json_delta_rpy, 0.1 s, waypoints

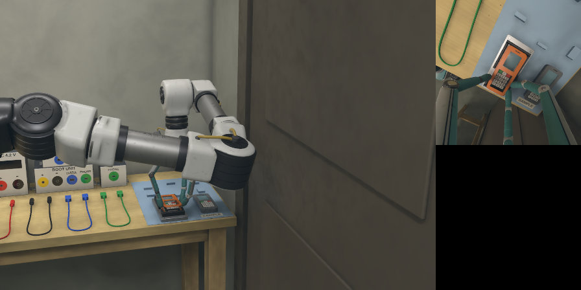R 323 -542 839, -7 -2 -100, 1 -100 1, 37, tips 0 -51 200, 10 6 200, -10 6 200. Base. Camera -1049 -265 1407, 92 -26 -28, -27 -96 1

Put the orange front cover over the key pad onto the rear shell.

{"arm": {"position": {"x": 0.0, "y": 0.1, "z": 0.1}, "grip": 0.22, "thumb": {"thumb_x": 0.0, "thumb_y": -6.0, "thumb_z": 0.0}, "index": {"index_x": 2.0, "index_y": 1.0, "index_z": -1.0}, "middle": {"middle_x": -2.0, "middle_y": 1.0, "middle_z": -1.0}}, "base": {"forward": 0.1, "left": 0.2, "turn_left": 0.0}}
